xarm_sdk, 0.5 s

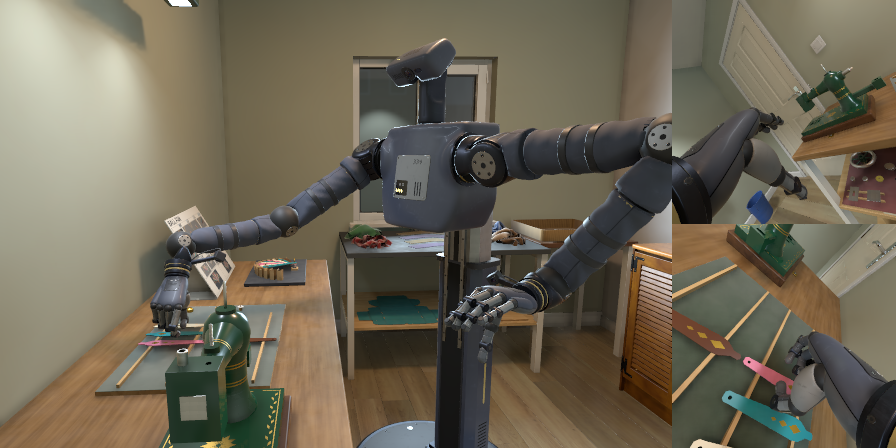R 680 -193 42, -1 -1 -100, 51 86 -1, 18, tips 17 24 106, 17 69 108, 6 43 74, -10 40 66, -22 39 60. L 337 379 152, 72 0 -70, -70 0 -72, 96, tips 15 12 123, 21 -106 124, 4 -106 125, -13 -107 122, -28 -104 102. Base. Camera 900 829 459, -54 -83 -16, -83 55 -1
right.set_servo_cartesian([679.5, -193.3, 41.9, -179.3, 0.0, 149.5])
right.set_gripper_position(155)
right.move_thumb(17.0, 23.7, 106.0)
right.move_index(17.2, 69.4, 107.5)
right.move_middle(5.9, 43.1, 74.2)
right.move_ring(-10.1, 39.8, 66.1)
right.move_little(-21.5, 38.7, 60.0)
left.set_servo_cartesian([337.3, 379.3, 152.3, -134.1, -0.3, -89.9])
left.set_gripper_position(850)
left.move_thumb(15.1, 12.0, 123.1)
left.move_index(21.1, -105.7, 124.2)
left.move_middle(4.0, -106.2, 125.3)
left.move_ring(-12.5, -106.9, 121.6)
left.move_little(-28.1, -104.4, 102.2)
base.move(0.0, 0.0, 0.0)

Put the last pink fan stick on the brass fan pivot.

right.set_servo_cartesian([678.8, -194.5, 16.0, -179.3, 0.0, 149.5])
right.set_gripper_position(154)
right.move_thumb(17.6, 24.0, 105.9)
right.move_middle(5.9, 43.2, 74.3)
right.move_ring(-10.1, 39.8, 66.0)
right.move_little(-21.2, 38.6, 60.0)
base.move(0.1, -0.1, 0.0)
